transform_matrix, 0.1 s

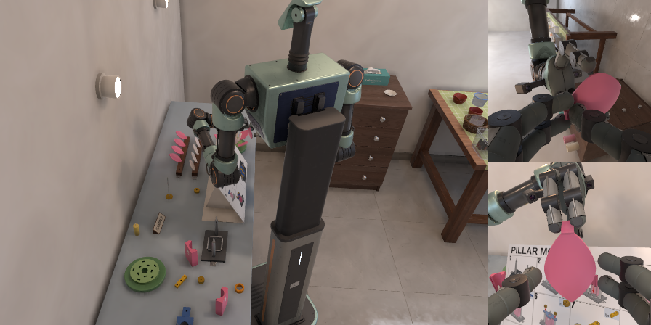R 349 -17 1112, 4 99 -9, 99 -5 -11, 51, tips 0 -34 145, 12 34 146, -12 34 146. L 356 25 1151, -10 -95 -31, 12 30 -95, 0, tips 0 7 145, 12 -5 146, -12 -6 147. Base. Camera -999 718 2192, 69 -35 -64, -42 -91 5
right matrix: 0.116 0.993 0.037 0.349 0.090 -0.048 0.995 -0.017 0.989 -0.112 -0.095 1.112; gripper: 0.051; thumb: 0.000 -0.034 0.145; index: 0.012 0.034 0.146; middle: -0.012 0.034 0.146
left matrix: -0.988 0.117 -0.100 0.356 0.131 0.297 -0.946 0.025 -0.081 -0.948 -0.309 1.151; gripper: 0.000; thumb: 0.000 0.007 0.145; index: 0.012 -0.005 0.146; middle: -0.012 -0.006 0.147
base: 0.000 0.000 0.000

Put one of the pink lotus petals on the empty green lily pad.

right matrix: 0.115 0.993 0.037 0.348 0.091 -0.048 0.995 -0.010 0.989 -0.111 -0.096 1.112
left matrix: -0.988 0.118 -0.100 0.355 0.131 0.297 -0.946 0.025 -0.081 -0.948 -0.309 1.151; thumb: 0.000 0.001 0.142; index: 0.012 -0.002 0.145; middle: -0.012 0.000 0.144
